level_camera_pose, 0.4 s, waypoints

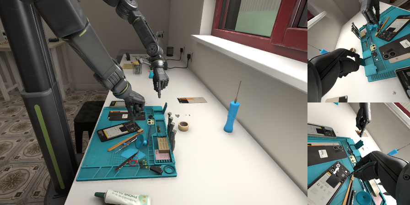R -70 343 577, -4 100 3, 80 2 60, 1, tips 11 33 104, 21 47 106, 5 44 105, -8 34 52, -18 34 47. L 26 338 781, -6 100 -1, -38 -1 92, 0, tips 28 -65 79, 24 -89 104, 5 -33 54, -8 -32 49, -18 -31 46. Base. Camera 1180, 1 45 89, 100 -2 0
R482586394496600503580502560001t500500500i500500500m500500500r500500500l500500500 L506584445494600499462499592000t500500500i500500500m500500500r500500500l500500500 B500500500

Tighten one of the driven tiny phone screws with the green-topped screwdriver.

R483586394495600500532501595000t501503499i499496499 L506585445494600499462499592000i500497498
